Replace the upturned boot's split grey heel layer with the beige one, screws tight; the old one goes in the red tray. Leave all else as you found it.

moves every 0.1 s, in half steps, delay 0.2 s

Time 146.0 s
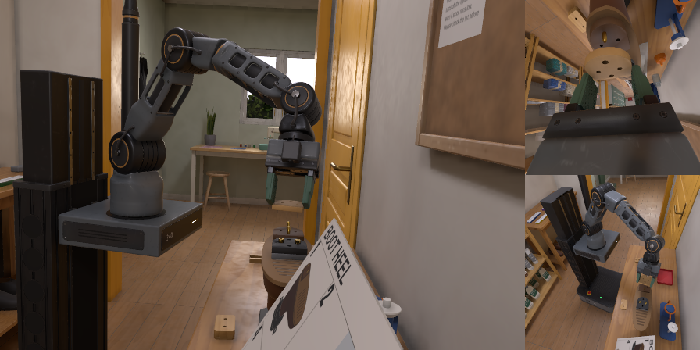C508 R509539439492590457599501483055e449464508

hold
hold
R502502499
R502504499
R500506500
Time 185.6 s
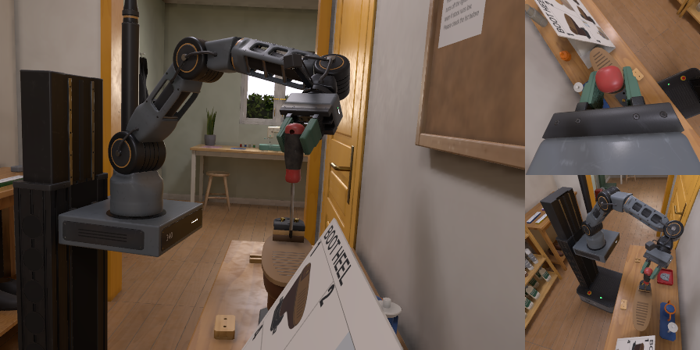C508 R509511432462567436414500551033e456469508

R502500509531498480500
R502502509533500480505
R502500509532500482500
R500500508532500482500
R499500510533500480500
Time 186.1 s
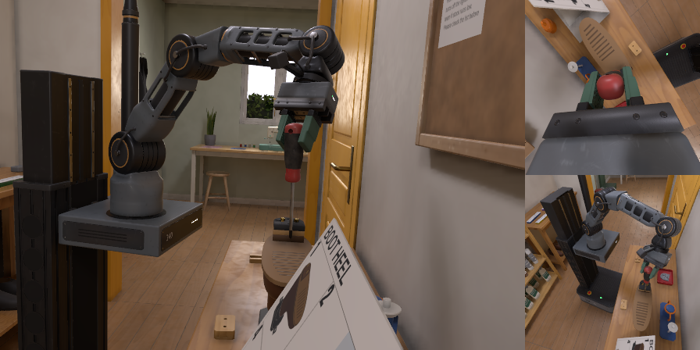C508 R509512434476588460414500551032e453468505

R501500511535500481500
R500500508535500481500
R500502508535500481500
R498502506532500482500
R499500481519500491500
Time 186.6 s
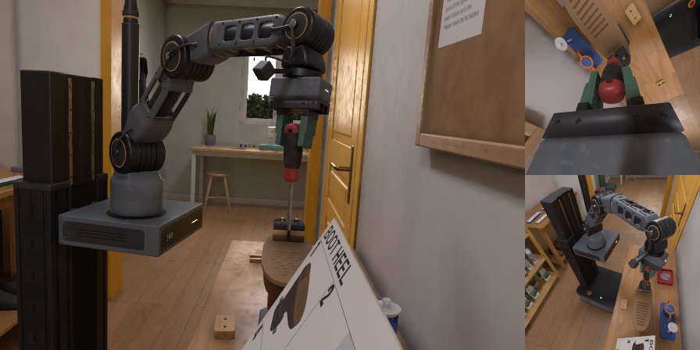C508 R509512437494599489414500551032e451469500

R500500458
R497506460
R497510474
R500510487
R500512494
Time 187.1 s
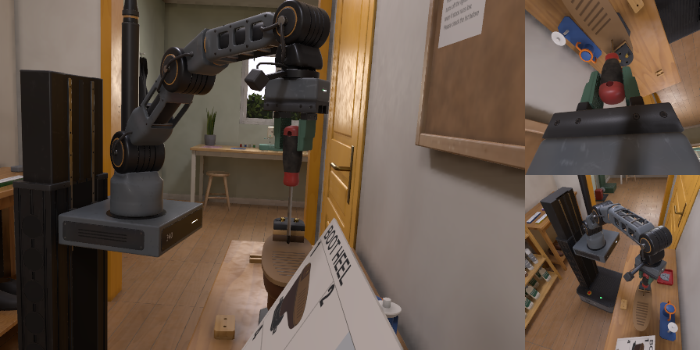C508 R509513430499600501414499551031e452477491

hold
R501510498
R502510499500500500500
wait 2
R501486498500500500490
R501464498500494500500
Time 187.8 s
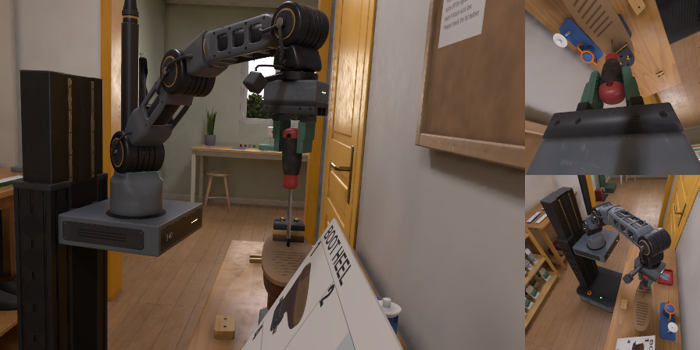C508 R509513429500600501414500551031e453478490

R500448500498460499500
R499452502498424499500
R500470506499408502500
R499492510499406502500
R498500514500406500500
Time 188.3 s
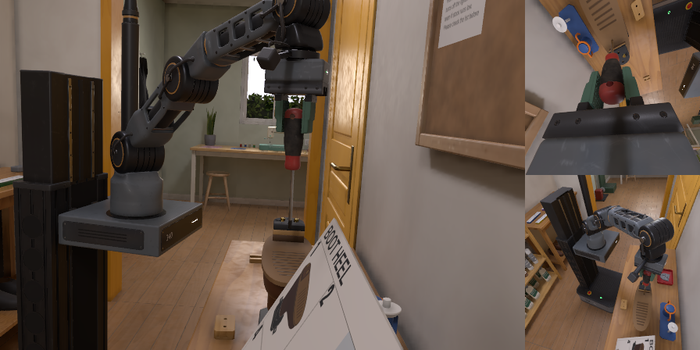C508 R509504429501600500403501522031e455483487

R497498516500406500500
R497498516499406502500
R499500516499406502500
R499500516500406500500
R499498516500406500500
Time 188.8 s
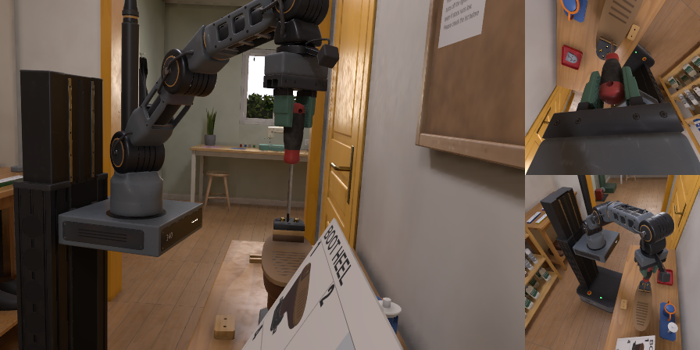C508 R509503432500600500422500437031e453477491

R497498518500406500500
R499498518500404500500
R499498516498406499500
R499500516498406501500
R497500518499406502500
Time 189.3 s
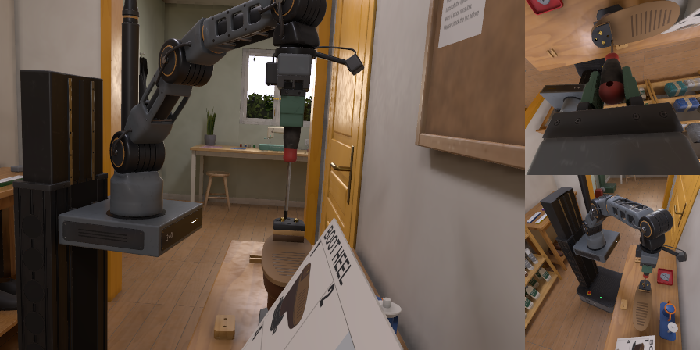C508 R508503437500600500502500400031e450472496

R496498520500406500500
R496498520500406500500
R497498518499412502500
R499500510499444502500
R499500504500482500500
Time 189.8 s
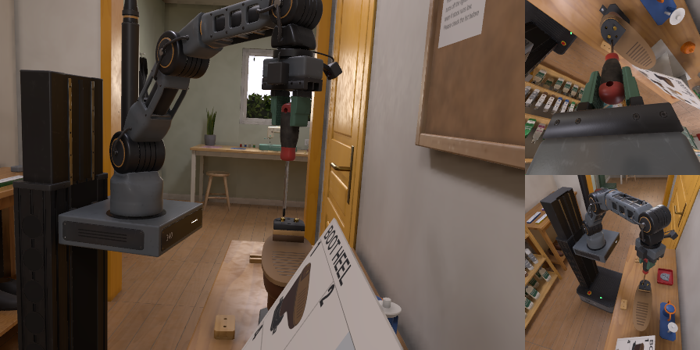C508 R507503442500600500580500440031e447467500

hold
hold
R502502501
R503506503
R503510503
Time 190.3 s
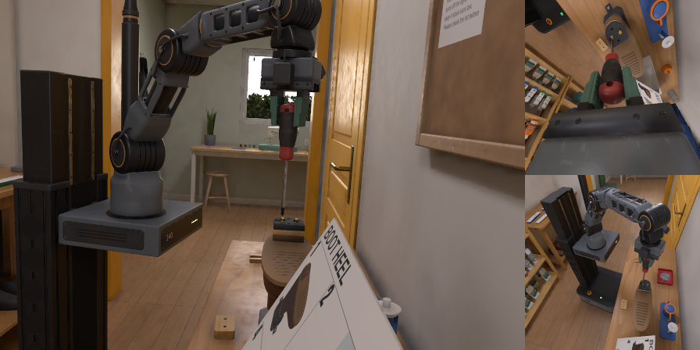C508 R507503444500600500592500462031e447466501

R502512501500506500500
R498508499500544500500
R496504499500584500500
R497504497500600500500
R497504497501604498500
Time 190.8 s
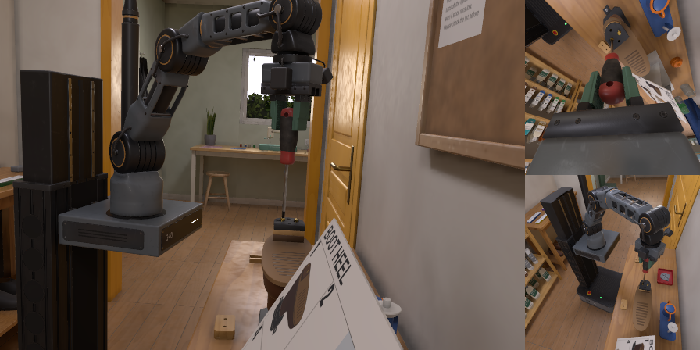C508 R507505444500600500581500441031e447466502

R497504497502604499500
R497506497500604500500
R498506499500604500500
R496506499500604500500
R497506497502606501500
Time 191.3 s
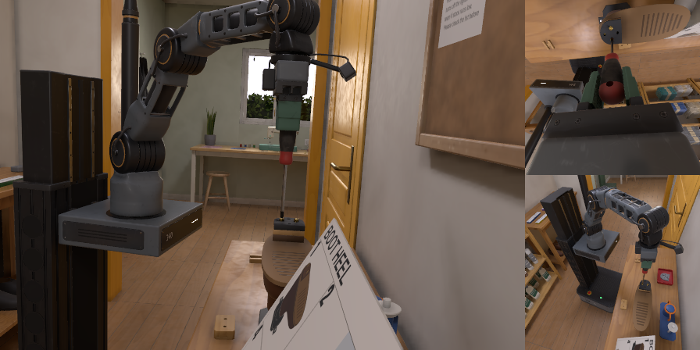C508 R507505444500600500495500400031e446465502

R499506498502606501500
R498506499502604501500
R498506501500606500500
R498506501500604500500
R498506501502604501500
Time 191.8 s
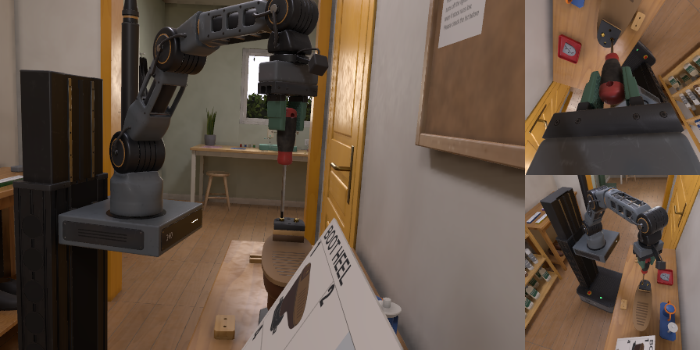C508 R506505443501600500413501451031e446465502

R498506501502604501500
R498506501502604501500
R499506504502606501500
R499506502502604501500
R501506502502604501500
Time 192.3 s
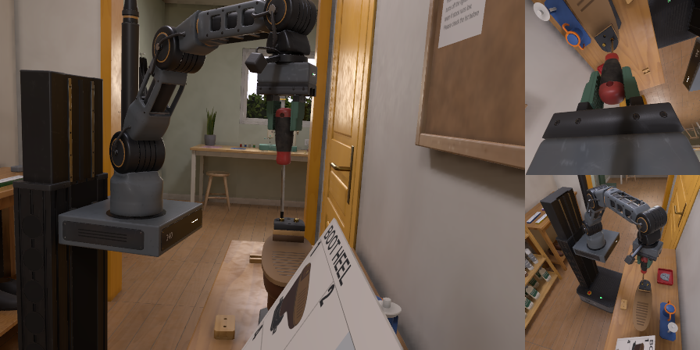C508 R506505444501600499411501546031e445464503

R501506502502606501500
R501506502502604501500
R501506502502604501500
R501506502502606501500
R502506501502598499500
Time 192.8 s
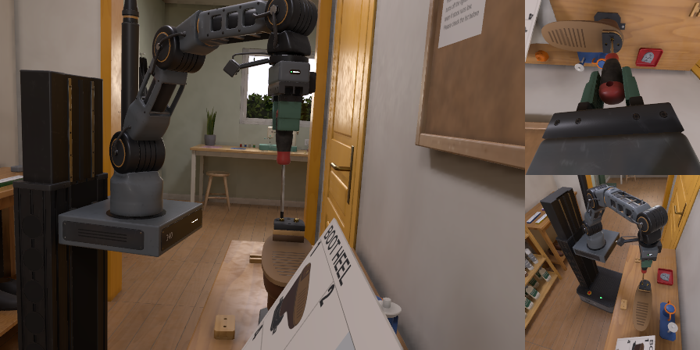C508 R506505445501600499491501600031e445464503

R502506501502560501500
R502506501502520501500
hold
hold
R500498500
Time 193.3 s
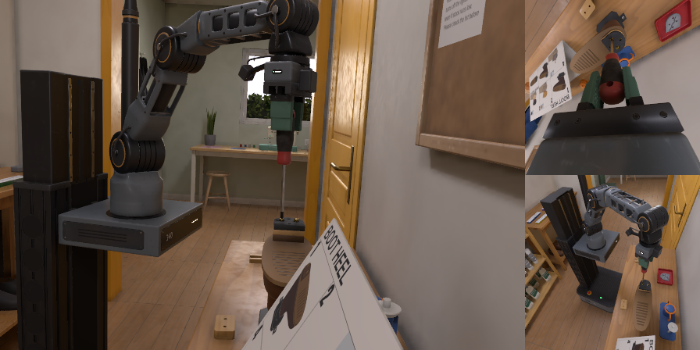C508 R506505445500600499546501589031e445464503

R500492500502492501500
R498492499502456501500
R498496499500416500500
R498500499500400500500
R498500499499398502500
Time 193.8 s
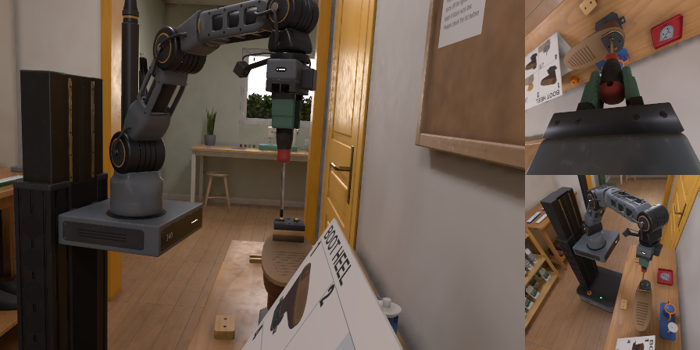C508 R506504445500600500524500597031e445465503

R499498498499398502500
R499500498500398500500
R499500498500396500500
R499498498500398500500
R499500498499396502500
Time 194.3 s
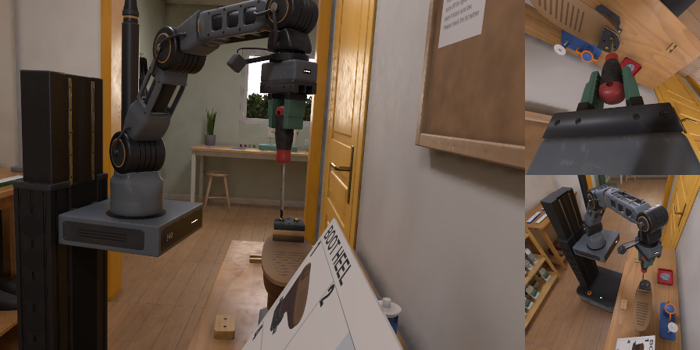C508 R506504444500600500432500573031e445465502

R499500498499396502500
R501498498500398500500
R503498497500396500500
R502500499499396502500
R502500499499396502500
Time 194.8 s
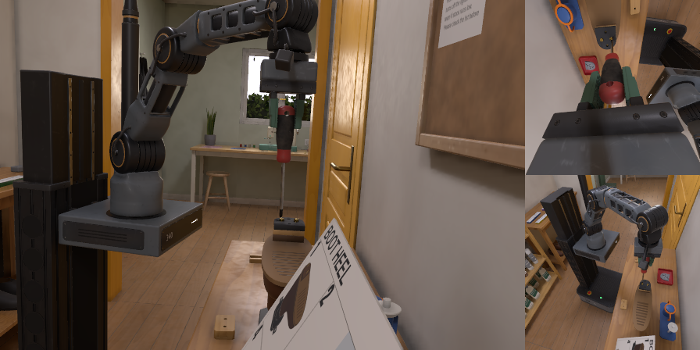C508 R506504444500600500402500483031e445465502

R502500501500398500500
R502500501500398500500
R502500501500394500500
R504500501500396500500
R502500501499396502500
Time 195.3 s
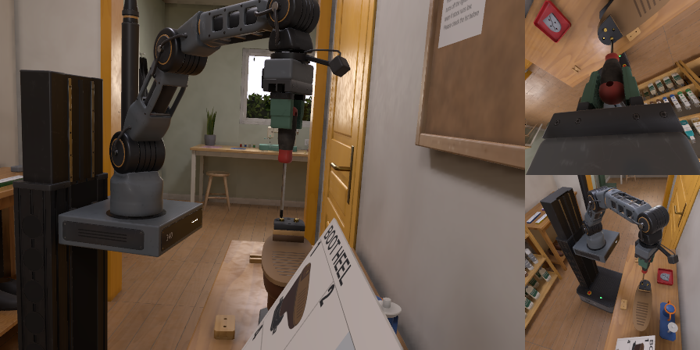C508 R506504443500600500461500408031e446466502

R502498501498398501500
R501498502500396500500
R501500502500396500500
R501500502500396500500
R501500502500404500500
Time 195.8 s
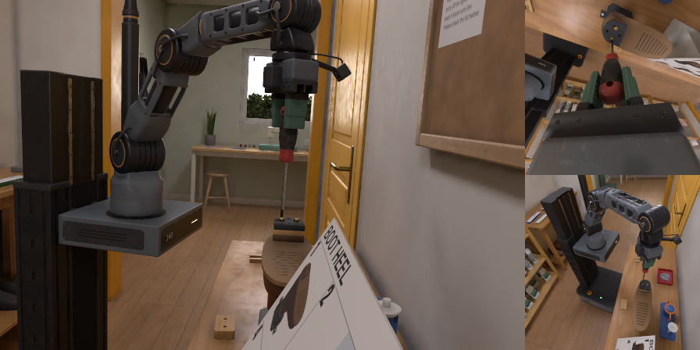C508 R507504444500600500557500418031e446466502

R499506502500442500500
R500512500500488500500
R500508500500542500500
R501506498500584500500
R501506498500600500500
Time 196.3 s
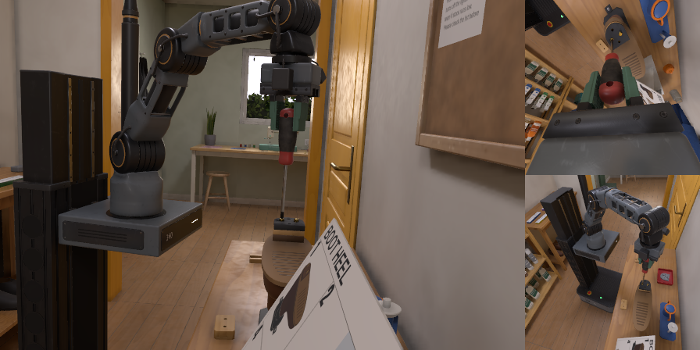C508 R507505444500600500589500455031e446465502

R499506496501604498500
R499506496502608499500
R499506498502608501500
R498506499500604500500
R496506499500604500500
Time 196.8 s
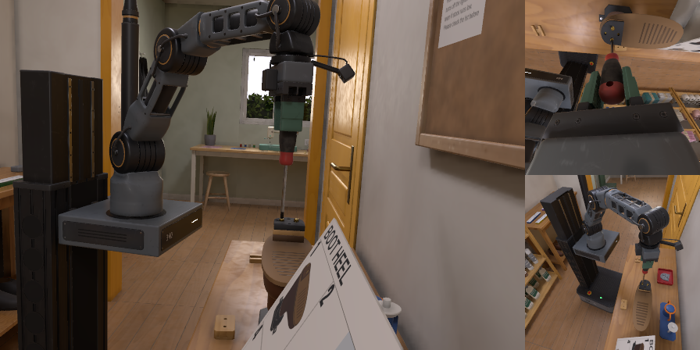C508 R507505443500600500514500401031e446466502

R497506497502606501500
R496506499502606501500
R496506501500606500500
R498506501502606501500
R498506499502606501500
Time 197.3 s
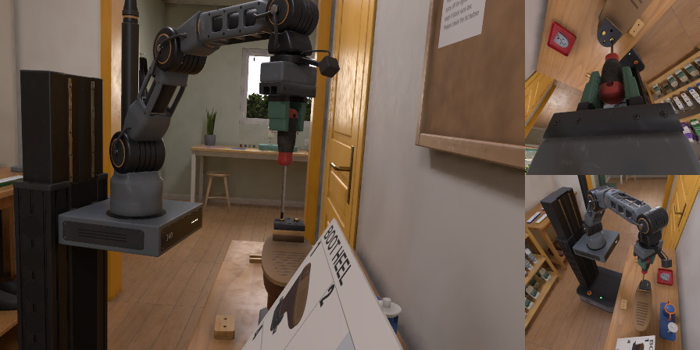C508 R506505443501600499425500434031e446465502

R498506501502606501500
R497506503502606501500
R499506502502608501500
R499506502502606501500
R499506504502606501500
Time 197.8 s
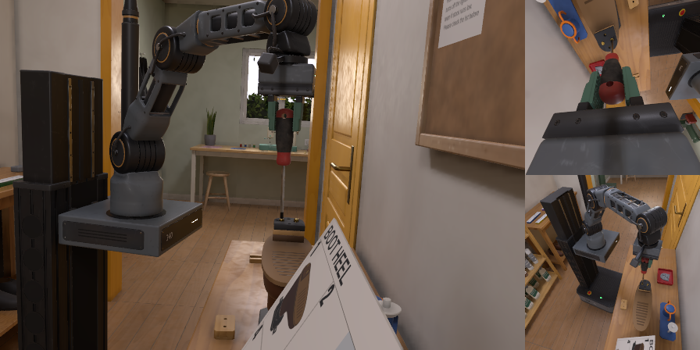C508 R506505444501600499404501528031e445464503

R501506504502608501500
R501506502502604501500
R501506502502606501500
R501506502502606499500
R502506501502604499500
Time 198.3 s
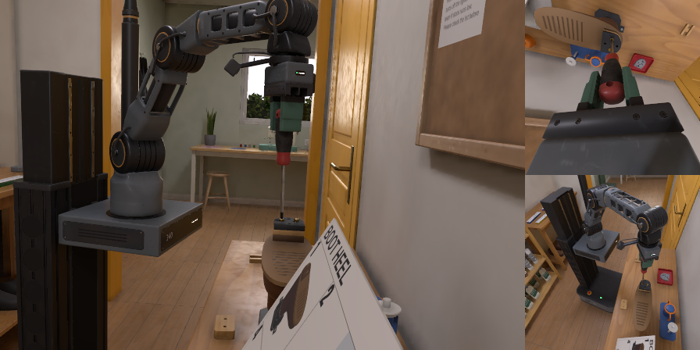C508 R506505445500600499472501596031e445464503

R504506501502598501500
R502506501502562501500
R500506500502522501500
hold
hold
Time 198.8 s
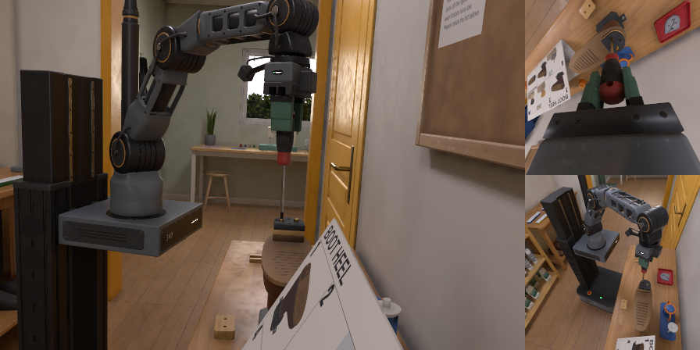C508 R506505445500600499546501589031e445464503

R500498500
R500492500502494501500
R499492502502456501500
R498496501500416500500
R499500498500400500500
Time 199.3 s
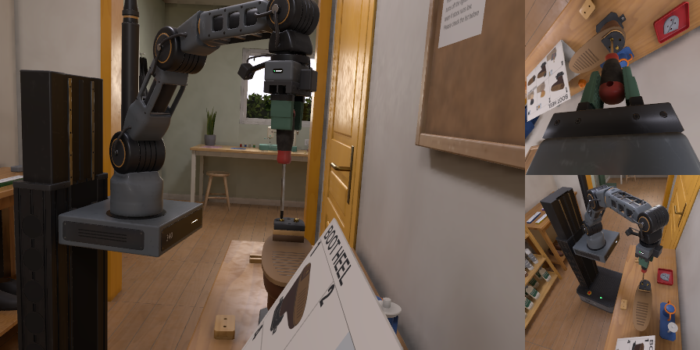C508 R506504445500600500540500592031e445465503

R497500497499398502500
R497500497499398502500
R498498499500394500500
R499500498500396500500
R499500496500398500500
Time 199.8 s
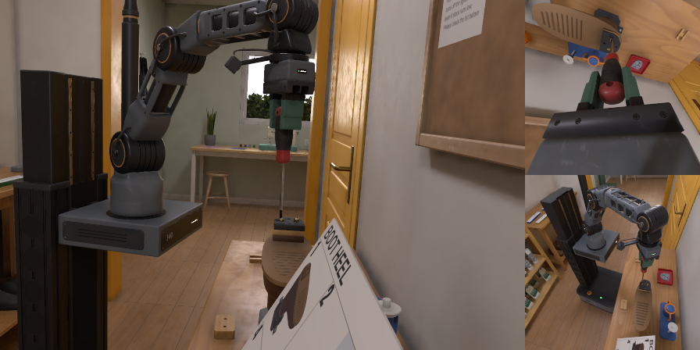C508 R506504444500600500448500585031e445465503

R501500496500396500500
R501498498500396500500
R501498498499396502500
R501500498498396501500
R502500499500396500500
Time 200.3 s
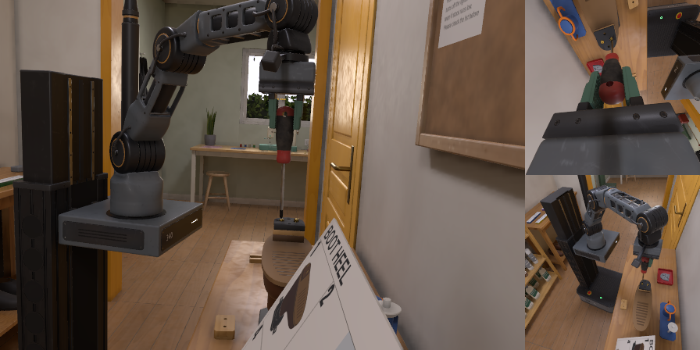C508 R506504444500600500400500502031e445465502

R502498499500396500500
R502500499499398502500
R502500501499398502500
R504500501500396500500
R502500501500396500500
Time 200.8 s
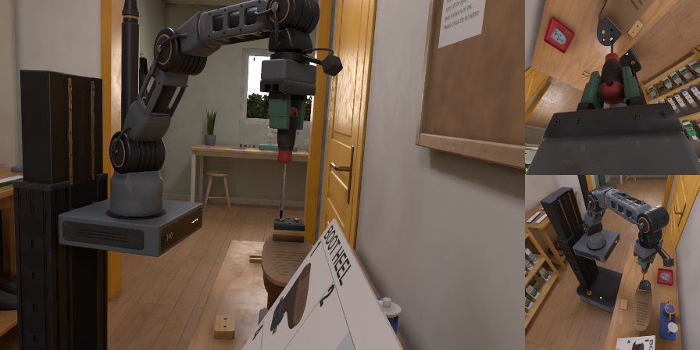C508 R506504443500600500444500417031e446466501

R502500501500396500500
R503500503499396502500
R501500502498396501500
R501498502500398500500
R501498502500396500500
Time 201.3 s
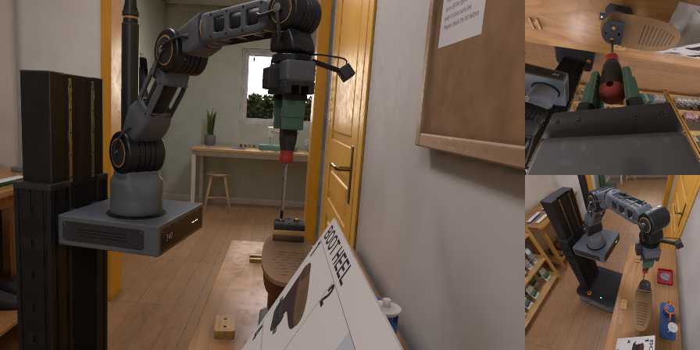C508 R507505444500600500540500408031e447466501

R501502502500402500500
R499506502500440500500
R500510500500488500500
R501508498500542500500
R501506498500584500500
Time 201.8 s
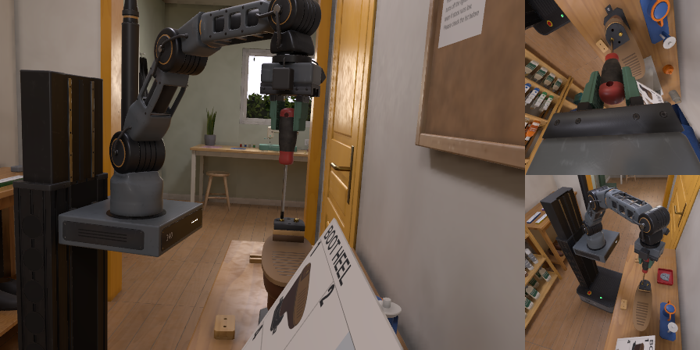C508 R507505444500600500592500460031e446465502

R499506498501600498500
R499506498501606498500
R499506496502606501500
R499506496502606501500
R499506498500606500500
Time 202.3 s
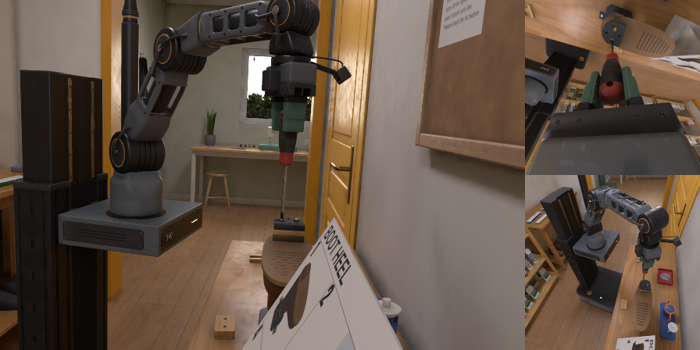C508 R507505444500600500534499406031e446465502

R496506499500606500500
R496506499500604500500
R496506499502604501500
R498506499502604501500
R498506501502606501500
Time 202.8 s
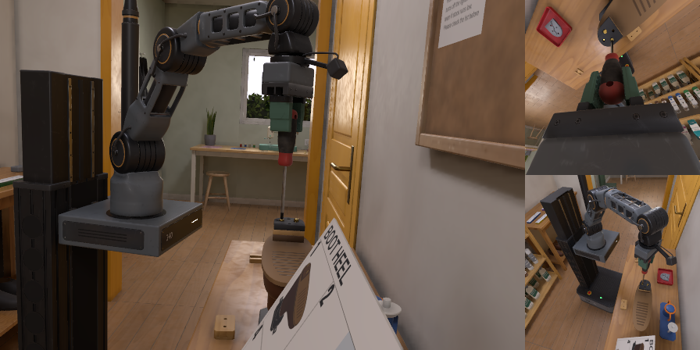C508 R506506443501600500439500420031e446465502

R498506501500606500500
R498506501502606501500
R498506501502606501500
R499506504502606501500
R499506504502606501500
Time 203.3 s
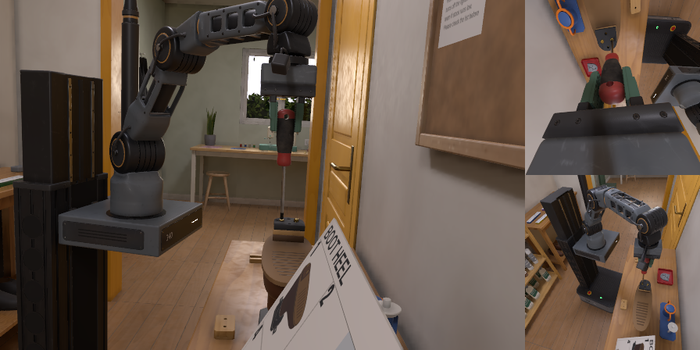C508 R506506444501600500400501508031e445465502

R499506502502606501500
R499506502502606501500
R501506502502604501500
R501506502502606501500
R501506502502606501500
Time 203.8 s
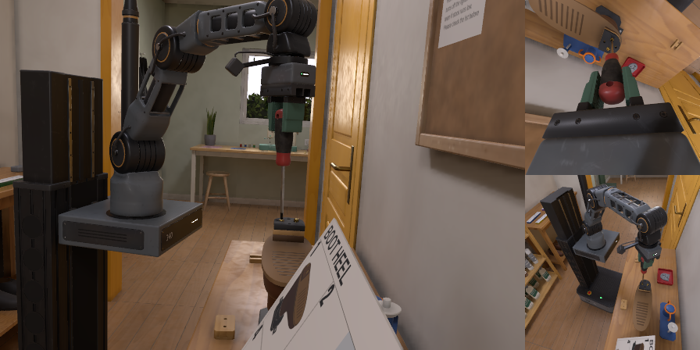C508 R506506444501600499453501588031e445464503

R501506502502606499500
R502506501502598501500
R502506501502560501500
R502506501502522501500
hold
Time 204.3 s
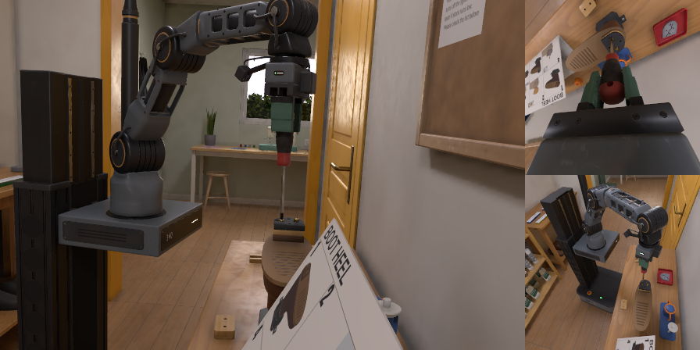C508 R506506445500600499542501591031e445464503

hold
R500498500
R500492500502494501500
R498492501502456501500
R498496501500416500500
R498498499500400500500
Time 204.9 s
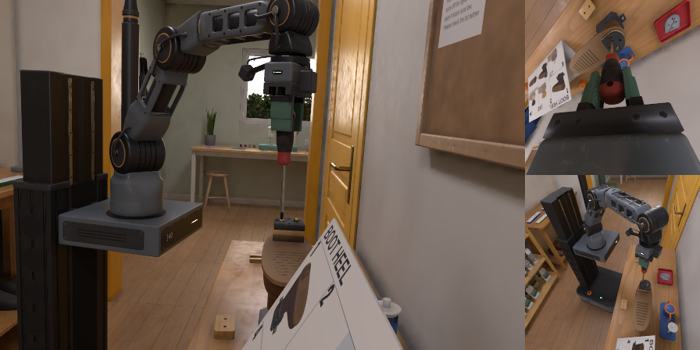C508 R506505445500600500544500590031e445465503

R499500498499396502500
R497500497499396502500
R499500498500396500500
R499500498500398500500
R499500498500396500500
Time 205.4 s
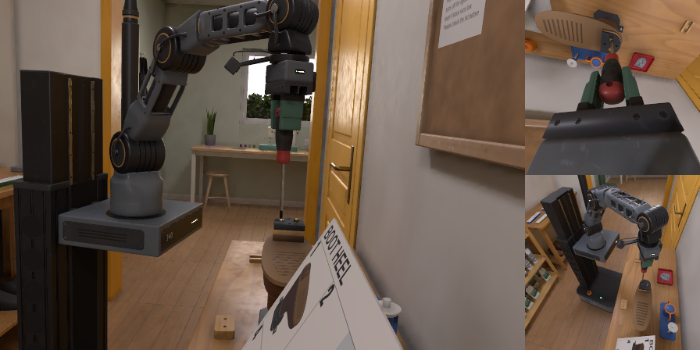C508 R506505445500600500456500590031e445465503

R501500498500398500500
R501500496500396500500
R501500496499396502500
R501498498498398501500
R502498501500396500500
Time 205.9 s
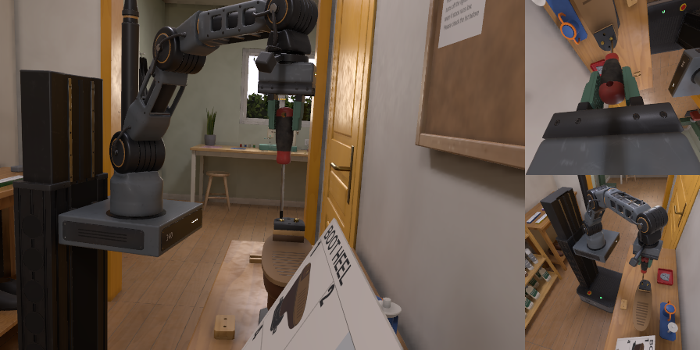C508 R506505444500600500401500511031e445465502

R502498499500396500500
R503500497500398500500
R502500501499398502500
R502500501499396502500
R504500501500396500500
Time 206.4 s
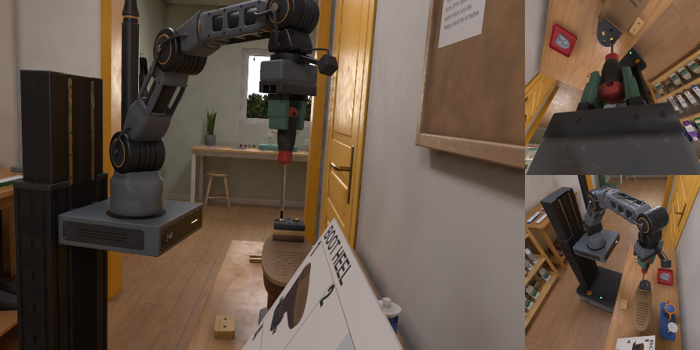C508 R506505443500600500436500423031e446465501

R502500501500396500500
R501498502498396499500
R501498502498396499500
R501500502499396502500
R501500502499398502500
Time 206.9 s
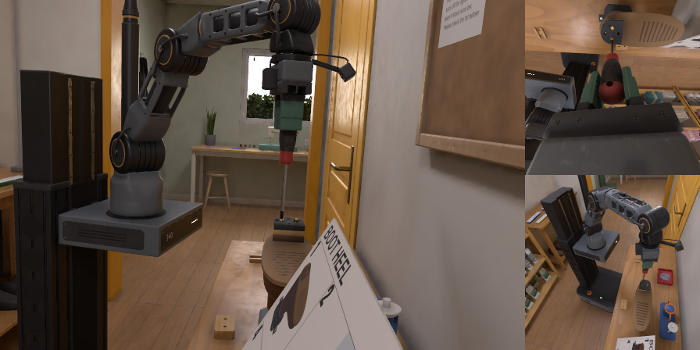C508 R507505443500600500530500405031e446466502

R501500502500404500500
R499506502500440500500
R500512500500488500500
R500508500500542500500
R501506498500584500500
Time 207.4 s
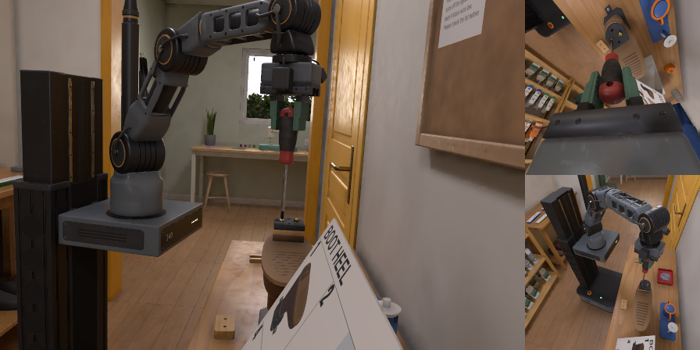C508 R507505444500600500592500460031e446465502

R501506496500600500500
R499506496502604499500
R499506498501606498500
R499506498500606500500
R499506498502606501500
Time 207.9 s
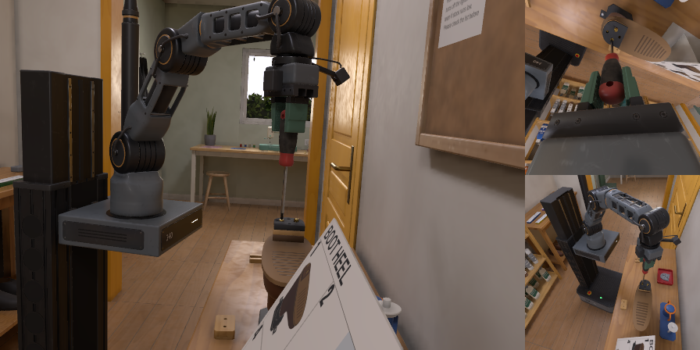C508 R507506444500600500543500410031e446465502

R497506497502606501500
R496506499500606500500
R496506501500606500500
R496506499502606501500
R498506499502604501500
